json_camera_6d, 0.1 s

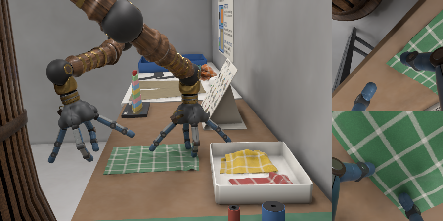R 93 143 1413, 4 97 26, -19 -25 95, 64, tips 0 -42 179, 146 0 157, 0 42 178, -146 0 157. L -246 137 1264, 32 92 23, 4 -26 97, 65, tips 0 42 179, 144 0 160, 0 -42 179, -146 0 158. Base. Camera 522, -4 -97 -26
{"right": {"position": [0.093, 0.143, 1.413], "rotation": [-0.982, 0.085, -0.170, -0.186, -0.245, 0.951], "gripper": 0.064, "thumb": [0.000, -0.042, 0.179], "index": [0.146, 0.000, 0.157], "middle": [0.000, 0.042, 0.178], "ring": [-0.146, 0.000, 0.157]}, "left": {"position": [-0.246, 0.137, 1.264], "rotation": [-0.947, 0.301, 0.117, 0.037, -0.258, 0.965], "gripper": 0.065, "thumb": [0.000, 0.042, 0.179], "index": [0.144, 0.000, 0.160], "middle": [0.000, -0.042, 0.179], "ring": [-0.146, 0.000, 0.158]}, "base": [0.000, 0.000, 0.000]}

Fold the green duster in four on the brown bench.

{"right": {"position": [0.093, 0.144, 1.414], "rotation": [-0.981, 0.086, -0.171, -0.188, -0.252, 0.949], "gripper": 0.066, "thumb": [0.000, -0.043, 0.180], "index": [0.145, 0.000, 0.158], "middle": [0.000, 0.042, 0.179], "ring": [-0.146, 0.000, 0.157]}, "left": {"position": [-0.246, 0.137, 1.264], "rotation": [-0.947, 0.300, 0.117, 0.037, -0.258, 0.965], "gripper": 0.064, "thumb": [0.000, 0.042, 0.179], "index": [0.147, 0.000, 0.157], "middle": [0.000, -0.042, 0.179], "ring": [-0.146, 0.000, 0.158]}, "base": [0.000, 0.000, 0.000]}
